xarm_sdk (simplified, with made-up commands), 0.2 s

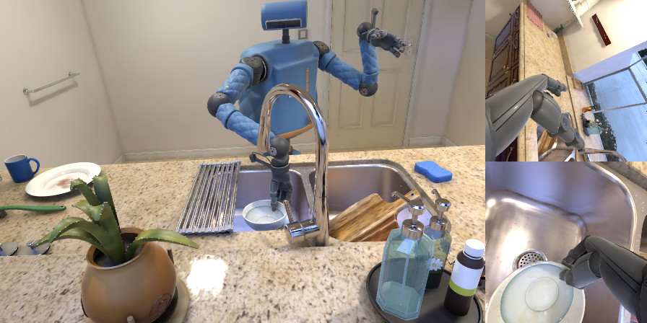R 478 -566 141, 25 -56 -79, -25 75 -61, 0, tips 17 40 123, 24 54 125, 6 53 125, -13 50 121. L 506 85 609, 40 -91 -2, -85 -38 37, 96, tips 17 13 122, 29 -106 123, 6 -107 125, -18 -107 121. Camera 1124 -1235 792, -69 58 -44, 67 74 -8
right.set_servo_cartesian([477.5, -566.5, 141.3, -142.3, 2.9, -159.7])
right.set_gripper_position(0)
right.move_thumb(17.0, 39.6, 122.8)
right.move_index(24.1, 54.5, 125.2)
right.move_middle(5.6, 53.1, 124.6)
right.move_ring(-12.8, 50.0, 121.0)
left.set_servo_cartesian([506.4, 84.6, 609.4, 93.0, -68.0, 21.1])
left.set_gripper_position(850)
left.move_thumb(16.8, 12.6, 122.0)
left.move_index(29.1, -105.9, 123.5)
left.move_middle(5.6, -106.9, 124.6)
left.move_ring(-18.0, -107.0, 121.0)

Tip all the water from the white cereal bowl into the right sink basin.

right.set_servo_cartesian([477.5, -565.9, 158.5, -141.6, 2.8, -159.6])
right.move_thumb(22.7, 74.6, 103.5)
right.move_index(22.1, 30.4, 113.1)
right.move_middle(5.6, 41.4, 118.1)
right.move_ring(-12.0, 45.3, 119.0)
left.set_servo_cartesian([507.4, 85.5, 625.2, 92.8, -68.0, 21.3])
